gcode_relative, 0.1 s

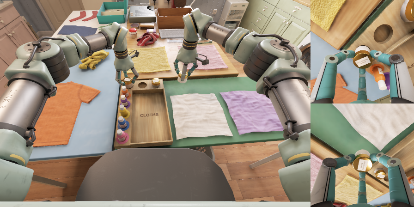R 635 -143 111, 0 0 -100, -27 96 0, 42, tips 0 -28 146, 26 14 146, -25 15 146. L 644 149 65, 0 -1 -100, -19 -98 1, 42, tips 0 30 146, 24 -14 146, -25 -14 146. Base. Head 0 52. Camera 104 0 553, 62 0 -79, 0 -100 0

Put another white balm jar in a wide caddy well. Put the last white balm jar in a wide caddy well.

T1 G91 G1 X0.0 Y0.0 Z0.0 A0.0 B0.0 C0.0 S27.1
T2 G91 G1 X0.1 Y0.3 Z-2.2 A0.0 B0.0 C0.0 S27.2
